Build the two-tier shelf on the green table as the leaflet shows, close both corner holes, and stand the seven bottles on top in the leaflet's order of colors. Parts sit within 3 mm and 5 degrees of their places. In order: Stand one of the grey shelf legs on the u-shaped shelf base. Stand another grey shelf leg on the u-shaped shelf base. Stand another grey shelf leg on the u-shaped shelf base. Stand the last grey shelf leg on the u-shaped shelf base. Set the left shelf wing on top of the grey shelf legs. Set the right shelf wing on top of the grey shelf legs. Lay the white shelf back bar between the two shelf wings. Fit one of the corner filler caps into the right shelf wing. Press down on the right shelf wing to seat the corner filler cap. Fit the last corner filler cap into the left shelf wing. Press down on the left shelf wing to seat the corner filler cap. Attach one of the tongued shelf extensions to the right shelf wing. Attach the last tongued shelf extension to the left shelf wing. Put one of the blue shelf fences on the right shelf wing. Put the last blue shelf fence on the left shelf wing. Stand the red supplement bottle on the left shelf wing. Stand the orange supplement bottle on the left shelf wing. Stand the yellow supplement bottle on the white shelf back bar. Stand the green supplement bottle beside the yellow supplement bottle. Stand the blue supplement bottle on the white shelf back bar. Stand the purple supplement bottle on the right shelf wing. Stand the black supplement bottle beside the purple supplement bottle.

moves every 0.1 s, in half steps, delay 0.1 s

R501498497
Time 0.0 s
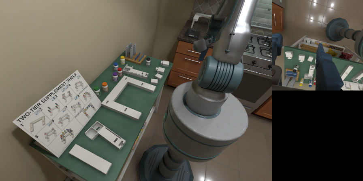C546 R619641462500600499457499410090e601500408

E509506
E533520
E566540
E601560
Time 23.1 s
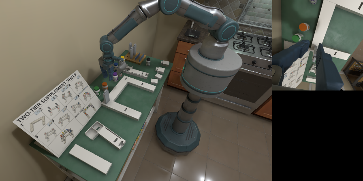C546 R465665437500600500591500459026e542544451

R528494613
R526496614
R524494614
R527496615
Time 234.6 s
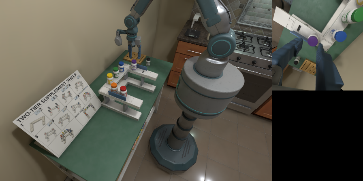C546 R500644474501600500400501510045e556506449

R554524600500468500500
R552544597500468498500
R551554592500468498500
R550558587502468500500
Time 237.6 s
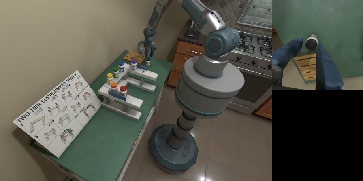C546 R533693534501600500419501441045e559545496

R504516501
hold
R502500497
hold
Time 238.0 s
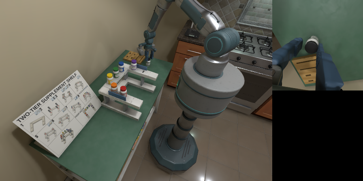C546 R533696534501600500419501441045e559547497

R501498498500500500460
R501496498500500500460
R503498500500500500460
hold
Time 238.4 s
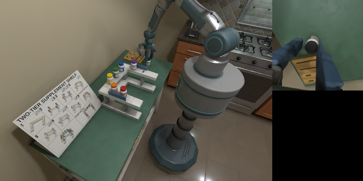C546 R534696534501600500419501441035e559547497

R501498498500500500490
R500498497500500500490
R501498496500500500490
hold
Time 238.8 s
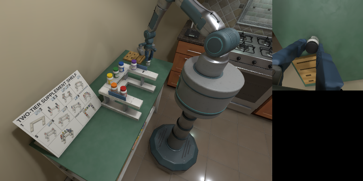C546 R533696534501600500419501441034e559547497

hold
hold
hold
R499470494
R498442486
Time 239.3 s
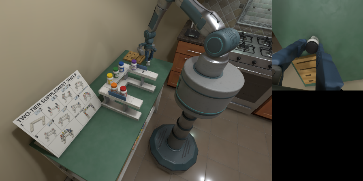C546 R534694534501600499419500441034e560546497

R491420464
R487418436
R481418420
R480422412
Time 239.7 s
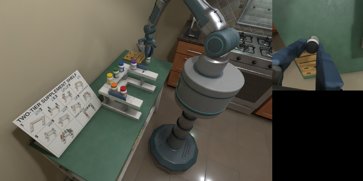C546 R531678523501600500419501441034e560530487

R479426409
R479426409
R479426409
R478426408
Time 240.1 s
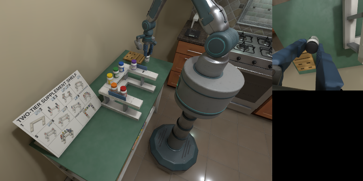C546 R527663505501600500419501441034e560516472

R477426408
R478426408
R477426408
R478430408499500502500
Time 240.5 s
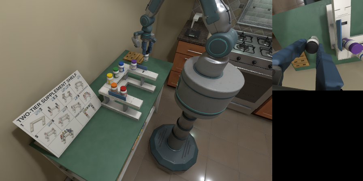C546 R522648487501600501419501441034e563504456

R477442402
R474460395
R474486395
R477508405
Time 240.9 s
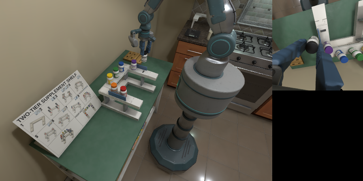C546 R517640467501600501419501441034e566498443

R485530435
R493544468
R500550490497500500500
R501546498
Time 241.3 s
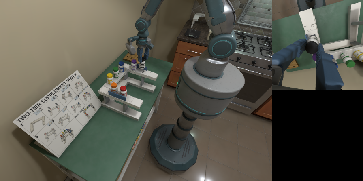C546 R515648458501600500419501441034e559502441

R503528500
hold
hold
hold
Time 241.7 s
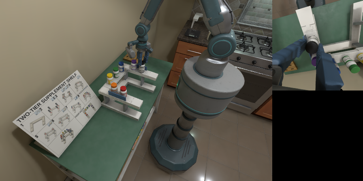C546 R515652458501600500419500441034e556504442

hold
hold
R502498501
hold
R502498501
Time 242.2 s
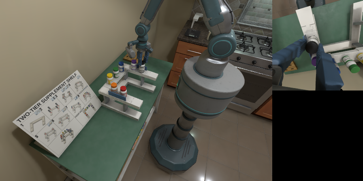C546 R515652458501600500419501441034e556504442

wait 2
R503498500
R502502501
R500510503
R500516503502500501500
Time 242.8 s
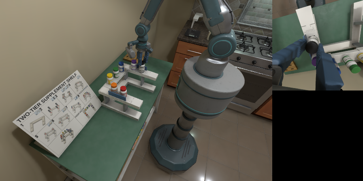C546 R515653459501600500419501441034e555505443

R502518501
R503512500
hold
hold
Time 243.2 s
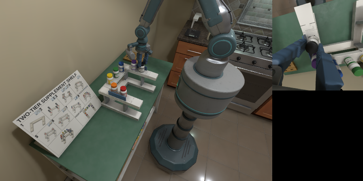C546 R514656459500600501419501441034e553506443

R503502500500500500511
hold
hold
hold
hold
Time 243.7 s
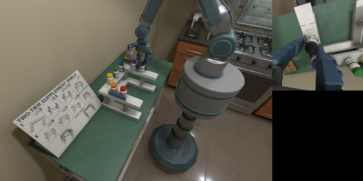C546 R514656459501600501419501441045e553506443

R501488498
R498478496
R497462498
R500450497
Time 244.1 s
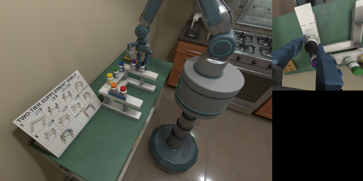C546 R514654459500600501419501441045e555504442

R500440497
R500438493500500500540
R493434483500500500540
R485432470500500500540
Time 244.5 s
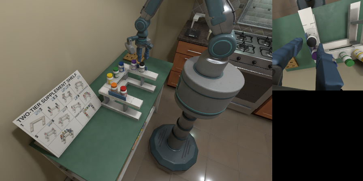C546 R513642458500600501419501441051e564498438

R477428454500500500529
R472426443
R472434446498500499500
R479450458
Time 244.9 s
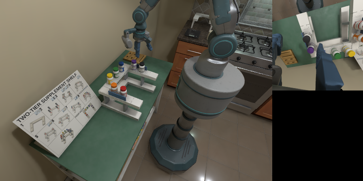C546 R508628448500600501419501441090e571493430

R489470475
hold
hold
hold
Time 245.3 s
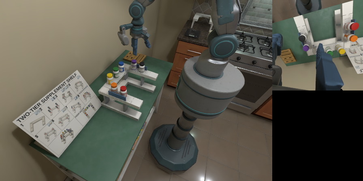C546 R505623444501600501419501441090e572492429

hold
hold
hold
hold
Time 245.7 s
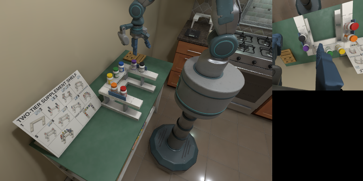C546 R506623444501600501419501441090e572492429

hold
hold
hold
hold
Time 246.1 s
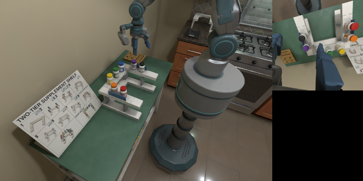C546 R506623444501600501419501441090e572492429

done
